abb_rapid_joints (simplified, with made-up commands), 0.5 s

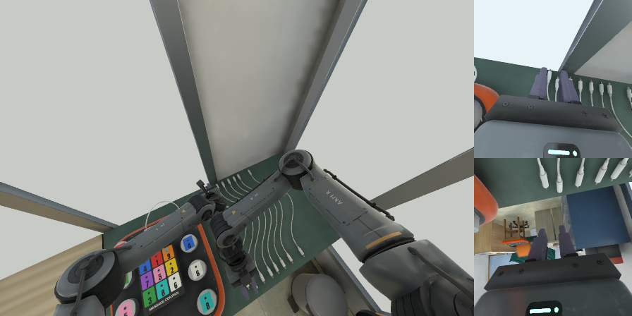R joints 71 15 -114 107 -67 20 0, 146 -46 942, -72 -1 -69, 1 -100 0, 25. L joints 65 5 -105 75 -31 -63 -47, 591 -47 935, 77 1 -64, 1 -100 -1, 25. Torso joints 549. Base. Camera 224 -33 1671, 51 -27 -82, -46 -89 0
T_ROB_R: MoveAbsJ [71.0,14.8,-114.0,106.8,-67.0,20.3,0.1], v10, fine, tool0;
T_ROB_R: g_MoveTo 24.9;
T_ROB_L: MoveAbsJ [65.5,5.2,-104.8,74.7,-31.0,-62.9,-46.8], v10, fine, tool0;
T_ROB_L: g_MoveTo 25.5;
Set_torso [548.6];
Set_base [0.0,0.0,0.0];

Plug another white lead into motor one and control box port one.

T_ROB_R: MoveAbsJ [66.4,12.9,-116.3,99.8,-66.2,17.8,-4.9], v100, fine, tool0;
T_ROB_L: MoveAbsJ [63.6,1.7,-111.4,66.6,-23.4,-58.0,-47.7], v100, fine, tool0;
Set_base [0.0,0.1,0.0];
